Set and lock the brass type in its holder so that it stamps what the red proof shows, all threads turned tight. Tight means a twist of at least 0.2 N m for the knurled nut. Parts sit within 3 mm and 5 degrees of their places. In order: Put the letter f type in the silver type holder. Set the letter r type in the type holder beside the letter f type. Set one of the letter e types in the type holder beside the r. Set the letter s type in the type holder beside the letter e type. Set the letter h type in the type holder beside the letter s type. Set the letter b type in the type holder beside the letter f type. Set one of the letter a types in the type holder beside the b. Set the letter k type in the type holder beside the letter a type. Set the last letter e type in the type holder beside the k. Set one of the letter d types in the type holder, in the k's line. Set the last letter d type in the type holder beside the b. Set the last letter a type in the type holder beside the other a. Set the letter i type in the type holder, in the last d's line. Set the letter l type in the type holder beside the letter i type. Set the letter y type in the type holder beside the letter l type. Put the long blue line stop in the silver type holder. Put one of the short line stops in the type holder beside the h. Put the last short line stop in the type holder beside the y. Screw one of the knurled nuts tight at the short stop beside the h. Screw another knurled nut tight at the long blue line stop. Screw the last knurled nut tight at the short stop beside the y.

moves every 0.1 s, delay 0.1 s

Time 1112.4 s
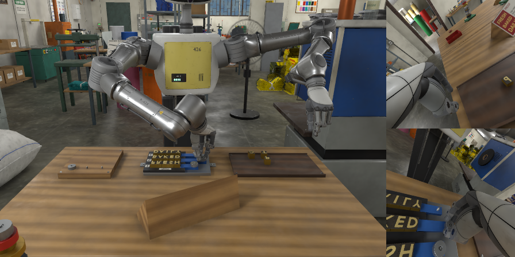C520 R507610482500600503546498589019t516533634i527564635m507572636r488547560e426540494 L603586487500600500493500600014t515471634i516427636m507453580r489457571e641508589

R503496500t500501500m500501500
R501492500t500499499i499501499m500503500
R499486501t499495499i499505499m500505500r500499503
R495483500499499499500t499494500i499507500m500503500r501497507
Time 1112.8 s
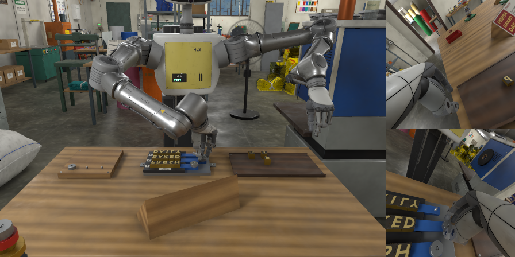C520 R508607482500600502546498589023t515531633i526567634m507575636r488547561e426538494 L604586487499600500493500600014t515471634i516427636m507453580r489457571e641508589

R487488499499494499500t499496501i499506501m500500499r501497507
R478494498500486500500r500498506
R460496496500474501500m500498500r500499504
R442496493500464501500r500500503
